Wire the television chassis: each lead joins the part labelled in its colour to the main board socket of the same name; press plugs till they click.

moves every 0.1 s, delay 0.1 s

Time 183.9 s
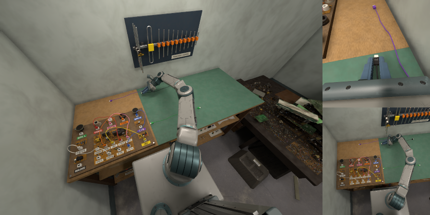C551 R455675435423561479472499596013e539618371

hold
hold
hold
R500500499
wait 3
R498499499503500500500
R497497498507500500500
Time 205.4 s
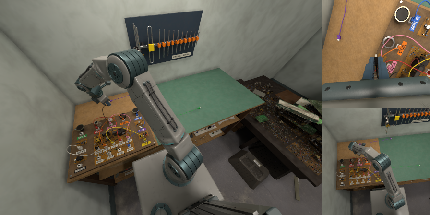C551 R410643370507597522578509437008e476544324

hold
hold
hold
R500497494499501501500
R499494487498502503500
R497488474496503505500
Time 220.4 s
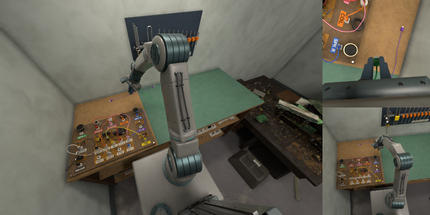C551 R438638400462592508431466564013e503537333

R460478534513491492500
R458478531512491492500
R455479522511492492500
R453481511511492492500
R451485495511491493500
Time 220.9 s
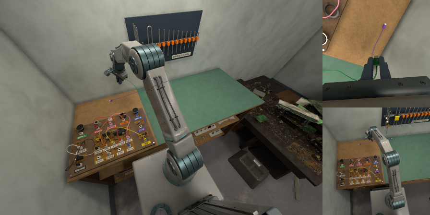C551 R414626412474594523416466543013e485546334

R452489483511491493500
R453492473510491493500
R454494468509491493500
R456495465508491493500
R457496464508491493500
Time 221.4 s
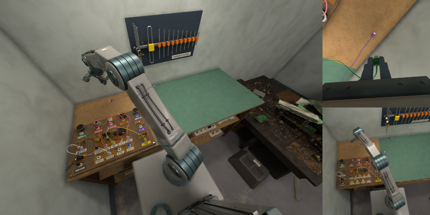C551 R393623400480592533408470525013e470548324

R457496463508491493500e476507479
R458497462508491494500
R460500462507491494500
R462505460507490494500
R466511457507490494500
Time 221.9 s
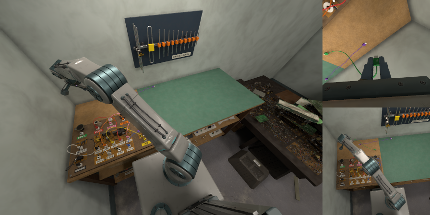C551 R373623380484589542402479506013e458553313

R472517456507490495500
R479523455507491495500
R485529455506491495500
R489533455506490495500
R492535456505490496500
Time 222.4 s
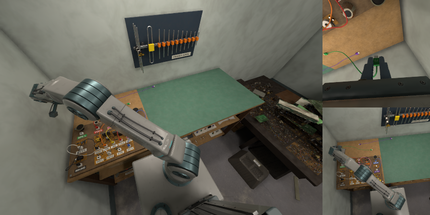C551 R363635358484585550401488488013e450555299

R493536456505490496500
R493538457505491496500
R493540460506491496500
R495542465505491497500
R496541472505491498500
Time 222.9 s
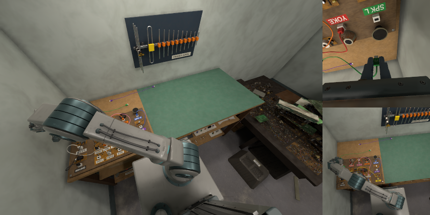C551 R359654338480581555404496471013e444560285

R497539479504492498500
R498533487503493498500
R499527493502495499500
R500518497
R500511498
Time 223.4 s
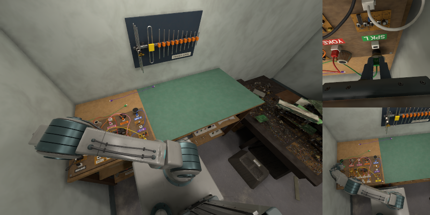C551 R359670331476579556408500461013e439568278

R500504500
hold
hold
R500504501500500499500
R501508501
R501510501
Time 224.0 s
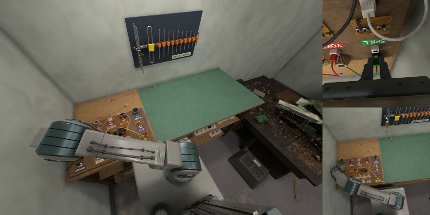C551 R358672331477579556408501461013e438570278

R501507500
R500506500
R500506500
R500507500499500499500
R500509500
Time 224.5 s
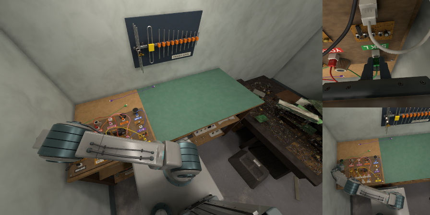C551 R359675331477579557408501461013e437572278

R501512500
R500514500498500499500
hold
R501509500498500499500
R501503500500500500500
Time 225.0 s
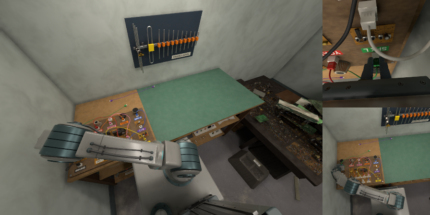C551 R358677331478580556408501462013e436574278

R500499500
R500498500500500500500
hold
hold
R500498500500500500510
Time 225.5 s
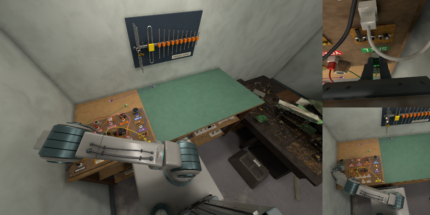C551 R359677331478580556408501461013e436573278

hold
R501499500
hold
R501499500
R502495497
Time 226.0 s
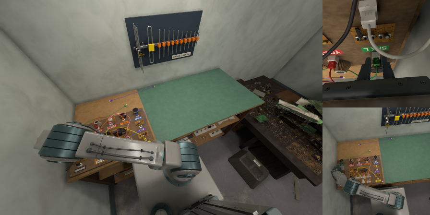C551 R359676331478580556408501461023e437573278

R504490494501499499500
R507482491501497496500
R508475491501495492500e511479505
R509471495502492488500e512479511
R510471502502490485500
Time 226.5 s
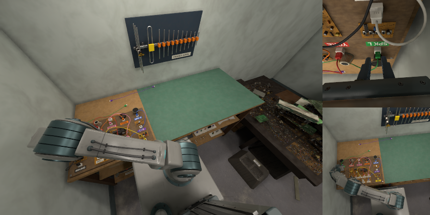C551 R362665328482581557412513454023e440565279

R511474508502489484500
R512477514502489483500
R514483518502489483500
R515486520501489483500
R518491523501489483500
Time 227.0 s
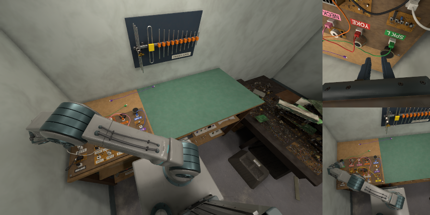C551 R368656335494582557428536440023e444560287

R518494524501488483500
R518497524500488482500
R518497524499488483500
R519499525499489483500
R519500525499489483500
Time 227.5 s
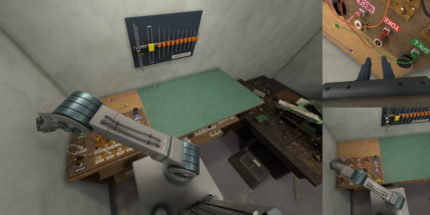C551 R377654347507582556456553428023e446559295

R518500524499489483500
R518500524498488483500
R518500524497488483500
R519500524497489483500
R518500524497489483500
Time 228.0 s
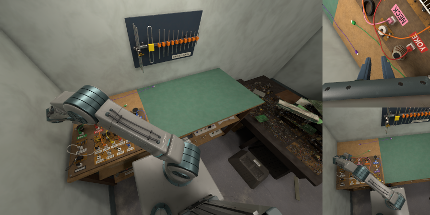C551 R386654359520581556488559420023e447562303

R519500524497489483500
R518500525496489483500
R519500525496489483500
R519500524495489483500
R518500524495489484500
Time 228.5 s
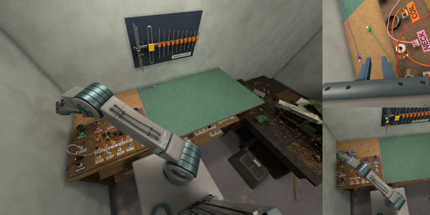C551 R395654371532577556521551417023e448565311

R518501524494490483500
R518503524494490483500
R518504524494490483500
R518506524493490484500
R518508523493490484500
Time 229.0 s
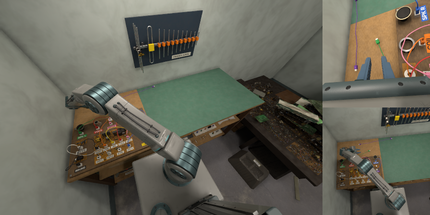C551 R404656383544572554548532418023e448571319

R517512521493490484500
R515515519493490484500
R514518517492491484500
R512519515493493487500
R510518512495495490500
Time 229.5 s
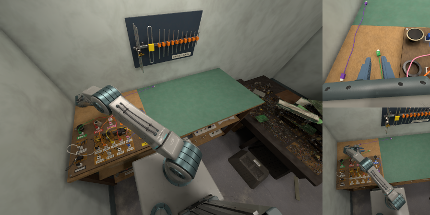C551 R411664393554566553566506425023e447581325

R506513507497497494500
R504509504
hold
hold
R500500500
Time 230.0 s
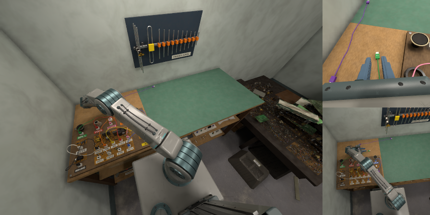C551 R413668395556564553568500427023e446585326

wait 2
R503504502
R507510505501500499500
R512518510501500498500
R513522512501500498500
R514523512501500498500
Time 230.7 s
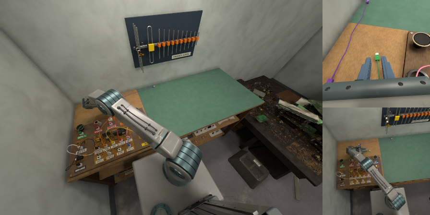C551 R416673398557563553568500427023e446589328

R512520510
R509517507501500499500
R505513505
R503510503
R502506502
